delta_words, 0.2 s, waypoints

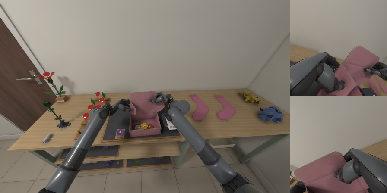R 38 422 506, -88 42 23, 25 -1 97, 0, tips 16 40 123, 24 53 124, 6 55 125, -14 61 120. L -92 467 486, 92 38 8, 8 4 -100, 31, tips 16 -23 123, 26 -70 124, 6 -70 125, -15 -69 121. Base. Camera 638, 0 61 79, 100 0 0

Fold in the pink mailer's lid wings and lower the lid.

R right 0 tipaway 0 open 1t500499500i500500500m500500500r500500500 L right 35 up 3 away 10 cw 4 tipleft 1 close 7t501498500i500504500m500505500r501506500 B500500500
